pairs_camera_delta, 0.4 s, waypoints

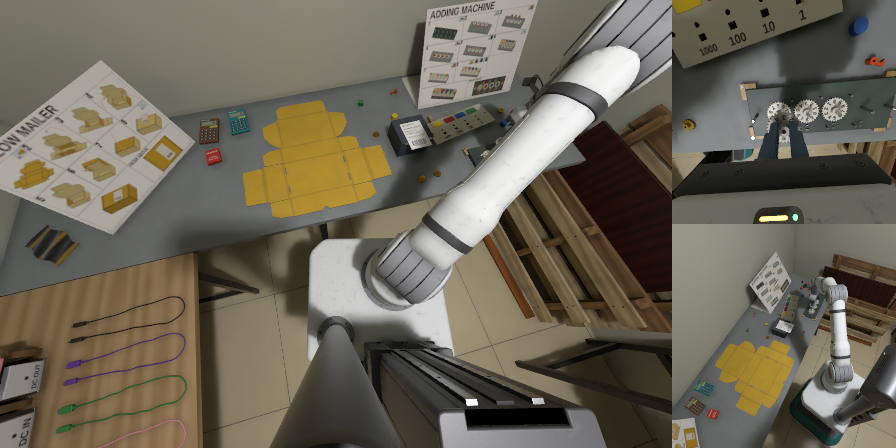R 575 -283 754, -2 37 93, 97 -22 11, 14. Base. Camera 696, 0 -36 -93

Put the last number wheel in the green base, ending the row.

position x=+132 y=-28 z=+19 rotation rx=+0.6 ry=+1.7 rz=+3.3 grip=-14
